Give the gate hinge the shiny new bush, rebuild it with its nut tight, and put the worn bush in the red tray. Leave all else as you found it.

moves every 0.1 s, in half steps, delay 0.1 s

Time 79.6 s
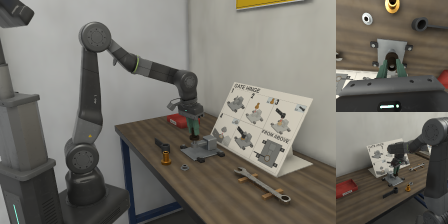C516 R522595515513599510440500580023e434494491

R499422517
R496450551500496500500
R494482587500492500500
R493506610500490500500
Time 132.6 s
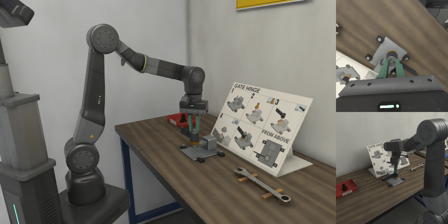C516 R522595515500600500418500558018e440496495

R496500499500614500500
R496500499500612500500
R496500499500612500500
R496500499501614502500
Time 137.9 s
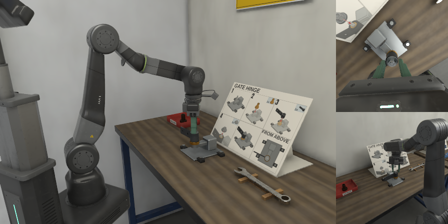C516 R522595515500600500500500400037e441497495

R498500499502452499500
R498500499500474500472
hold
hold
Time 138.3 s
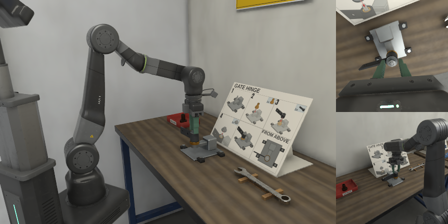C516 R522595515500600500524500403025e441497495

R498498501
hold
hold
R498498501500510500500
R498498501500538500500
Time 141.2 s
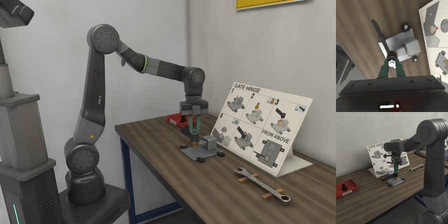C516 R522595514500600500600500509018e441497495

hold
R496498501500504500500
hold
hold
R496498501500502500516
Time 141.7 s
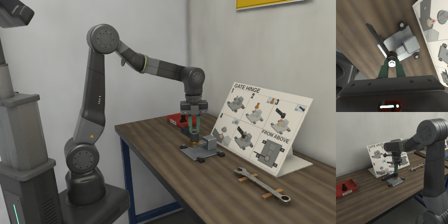C516 R522595514500600500600500500018e441496495

hold
hold
hold
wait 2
R498492501
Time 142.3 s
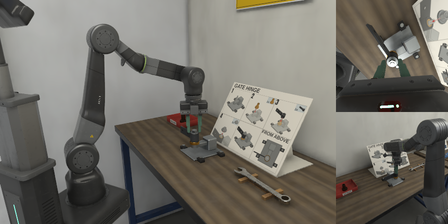C516 R522595515500600500600500500034e440496495

R498476501
R502458493500492500510
R511444480500472500500
R524448462500448500500
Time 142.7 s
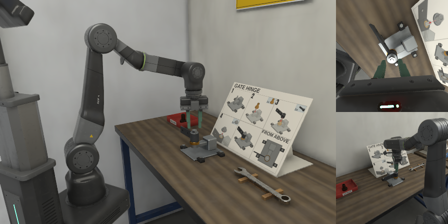C516 R522589514500600500600500505034e439496494

R538478439500420500500
R549506423500400500500
R551516418500392500500
R551518418500388500500
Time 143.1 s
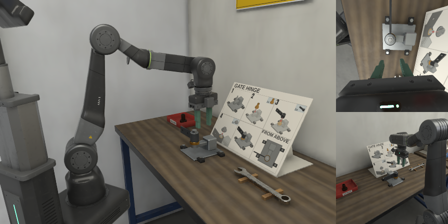C516 R532586500500600500578500563044e443497491

R551520417499388498500
R551520417499388498500
R551518418498388499500
R551518418498390499500
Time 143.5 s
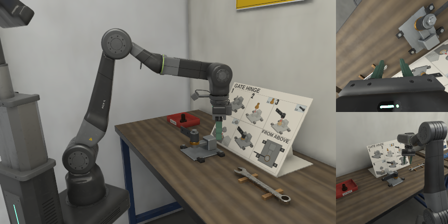C516 R544590482500600501505499600044e454501488

R551518418499390498500
R551518418500388500500
R551518418499388498500
R551518418499388498500
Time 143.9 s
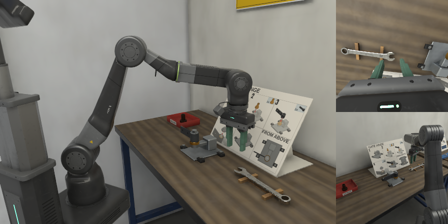C516 R556594464499600501429499571044e467507482

R549518419498388499500
R550518421498392499500
R545516426499400498500
R538514437499414498500
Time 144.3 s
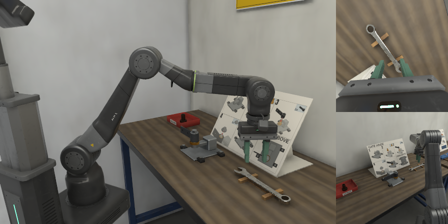C516 R568599445500600500401500488044e482519472

R527508457499440498500
R516504477500466500500
R504500491500484500500
hold
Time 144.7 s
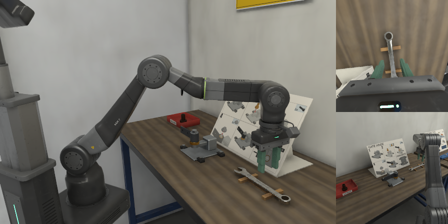C516 R573600438499600500409500458044e487523469

R498498501
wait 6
R499498502
hold
hold
hold
R498510501
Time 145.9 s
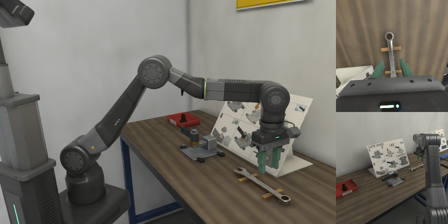C516 R573600438500600500409500458044e487523469

R499524502
R501544504
R502556506
R499558504
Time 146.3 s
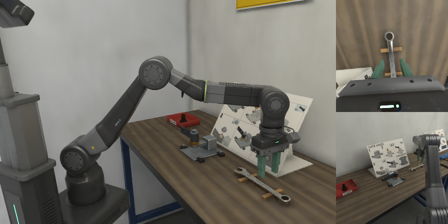C516 R573606439500600500409500458044e488525469

R499550502
R498538501
R498528501
R498514501
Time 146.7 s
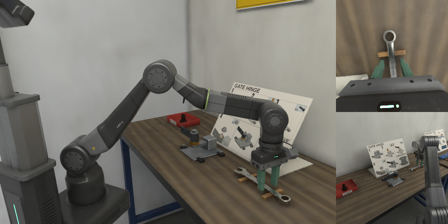C516 R573617439500600500409500458044e491528469

hold
hold
R498498501500500500460
R498498501500500500460
R498498501499500498460
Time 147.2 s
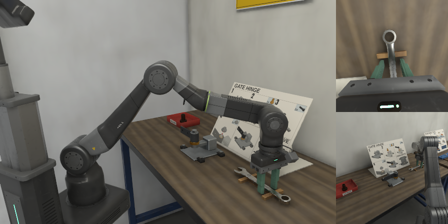C516 R573619439500600500409500458044e491528469

hold
R498498501500500500460
hold
hold
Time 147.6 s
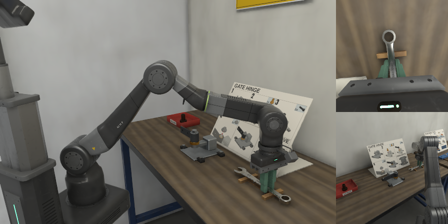C516 R573619439500600500409500458019e491528469

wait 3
R498482501
R497462503
R494438514500498500500
R488426531500494500500
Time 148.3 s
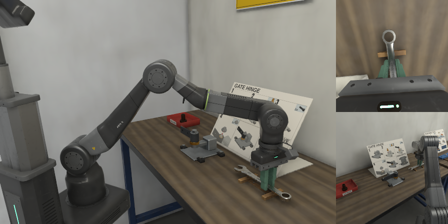C516 R573614440500600500409500457019e489525470

R477434563500486500500
R467452595500480500500
R461462609500476500500
R461466611500476500500
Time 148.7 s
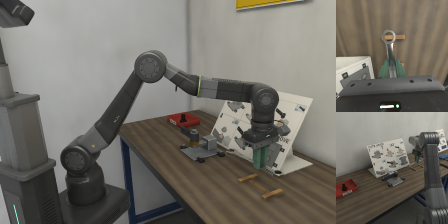C516 R569603452500600500414500449019e482518476

R460468612501476502500
R461468609502476501500
R461474597502480499500
R463482580500484500500
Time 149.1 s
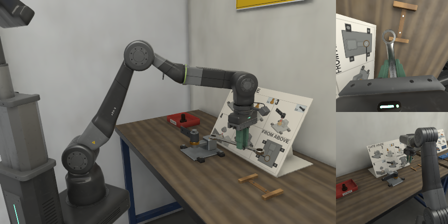C516 R560596476500600500425500434019e472510486

R468496553501490502500
R475508528502496501500
R486508510
hold
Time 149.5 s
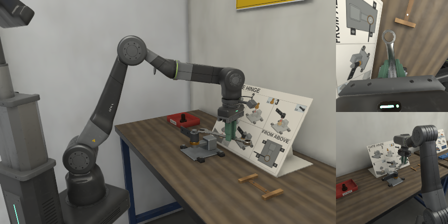C516 R554595489500600500430500428019e466507491

hold
hold
R489498505
R482498509
R480498510500498500500
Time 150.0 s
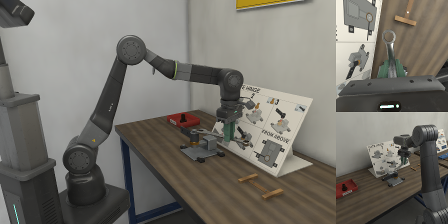C516 R553596490500600500430500428019e465506491

R481498508
R480498510
R481498508
R483500507
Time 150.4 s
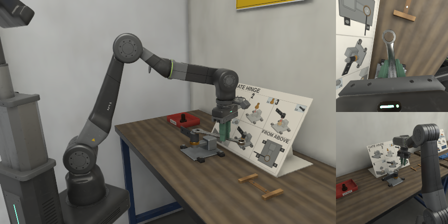C516 R548596492500600500431500428019e461504491

R485500506
R491500505
hold
hold
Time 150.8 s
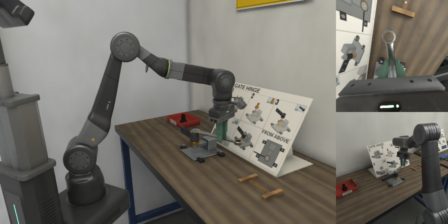C516 R547596493500600500431500428019e460504491

R491498496500506500500
R485498490500514500500
R477498484500522500500
R471498479501528502500
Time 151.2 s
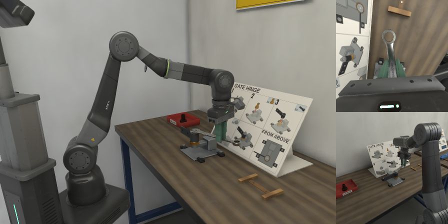C516 R545596490500600500425500434019e458503491

R467498478501530502500
R463500480501530502500
R461500480501530502500
R460500483501530502500
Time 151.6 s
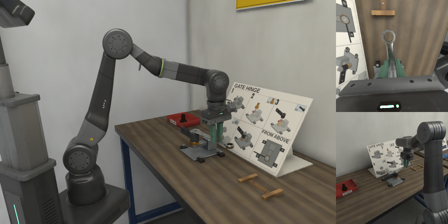C516 R540596487501600500413501450019e454501489

R458500483501530502500
R456500486501530502500
R455500488501530504500
R453500489501530504500
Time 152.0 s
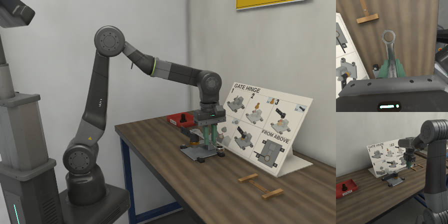C516 R533596484502600500405502470019e448498487

R450500492501530504500
R448500494501530504500
R449500496502530506500
R448500499502530506500
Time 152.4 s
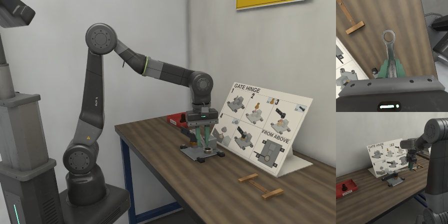C516 R526596482503600500400503492019e442496486

R447500503502530506500
R445500505502530506500
R446500507502530506500
R445500510502530508500
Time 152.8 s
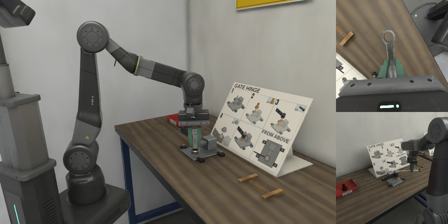C516 R518596482503600499401503517019e433494485

R444500514502530508500
R444500516502530508500
R445500520504530507500
R447500524504530507500
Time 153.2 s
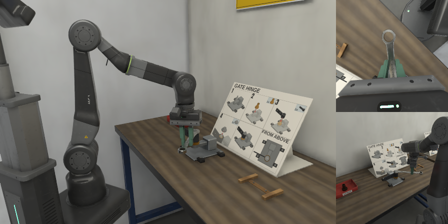C516 R512596483503600499406503535019e428493485

R445500526504530507500
R446500530504530507500
R447500534504530507500
R450500535506530507500
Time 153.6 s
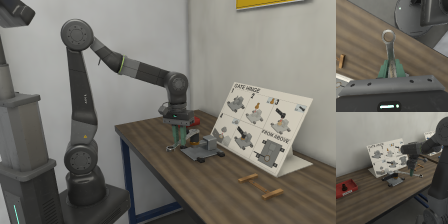C516 R504596487503600498418504557019e421492484

R456500534506526507500
R459500533506520507500
R465502531506516507500
R469502528506512507500
